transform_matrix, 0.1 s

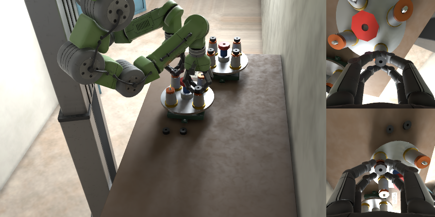R 341 -20 151, 0 0 -100, -93 36 0, 18, tips 18 -17 147, 18 17 147, -18 17 147, -18 -17 147. L 265 117 148, 0 0 -100, -100 -9 0, 0, tips 19 7 146, 18 -7 145, -18 -6 145, -18 7 145. Base. Camera 200 -1133 960, 0 78 -63, 99 -7 -8
right matrix: -0.357 -0.934 -0.003 0.341 -0.934 0.357 0.001 -0.020 0.000 0.003 -1.000 0.151; gripper: 0.018; thumb: 0.018 -0.017 0.147; index: 0.018 0.017 0.147; middle: -0.018 0.017 0.147; ring: -0.018 -0.017 0.147
left matrix: 0.093 -0.996 -0.002 0.265 -0.996 -0.093 -0.001 0.117 0.001 0.002 -1.000 0.148; gripper: 0.000; thumb: 0.019 0.007 0.146; index: 0.018 -0.007 0.145; middle: -0.018 -0.006 0.145; ring: -0.018 0.007 0.145
base: 0.000 0.000 0.000

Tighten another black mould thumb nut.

right matrix: 0.175 -0.985 -0.004 0.341 -0.985 -0.175 -0.001 -0.020 0.000 0.004 -1.000 0.151; thumb: 0.018 -0.018 0.147; index: 0.018 0.018 0.147; middle: -0.018 0.018 0.146
left matrix: -0.425 -0.905 -0.003 0.265 -0.905 0.425 0.000 0.117 0.001 0.003 -1.000 0.149; thumb: 0.019 0.001 0.143; index: 0.018 0.004 0.141; middle: -0.018 0.003 0.141; ring: -0.018 -0.003 0.141
